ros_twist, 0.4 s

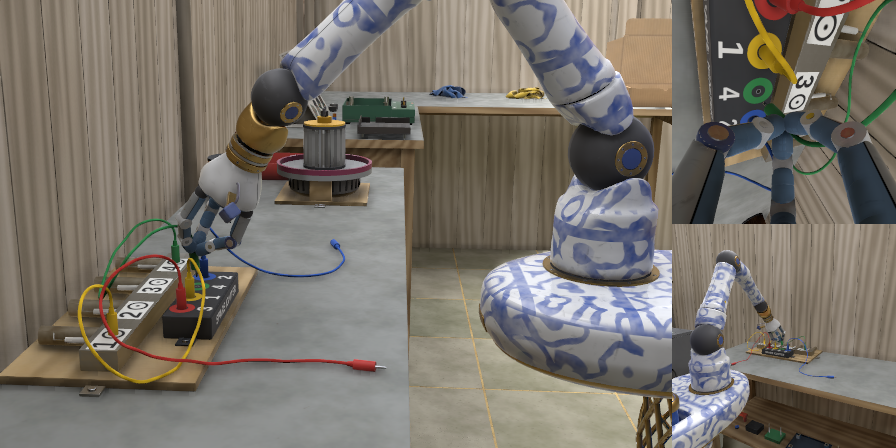R 633 46 111, 50 -17 -85, 80 -26 53, 1, tips 0 -8 145, 9 3 145, -8 3 145. Base. Camera 353 1152 441, 7 -96 -26, -100 -8 0

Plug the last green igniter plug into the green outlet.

twist: {linear: {x: -0.006, y: -0.001, z: -0.017}, angular: {x: 0.20, y: -0.04, z: 0.00}}
gripper: {position: 0.000}
thumb: {thumb_x: 0.000, thumb_y: 0.000, thumb_z: 0.000}
index: {index_x: 0.000, index_y: 0.000, index_z: 0.000}
middle: {middle_x: 0.000, middle_y: 0.000, middle_z: 0.000}
cmd_vel: {linear: {x: 0.000, y: 0.000}, angular: {z: 0.000}}
